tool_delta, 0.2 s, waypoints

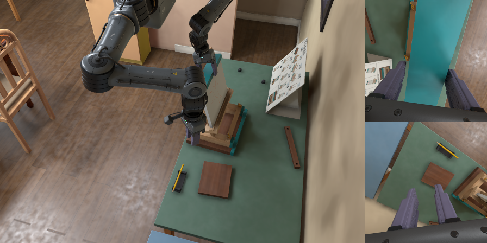R 16 959 751, 0 100 0, -44 0 90, 30. L 103 1064 1250, 24 97 -8, -91 26 33, 67. Base. Camera 1464, -2 75 66, 100 2 0

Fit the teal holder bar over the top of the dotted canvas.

L500500499500500500502 B500500500
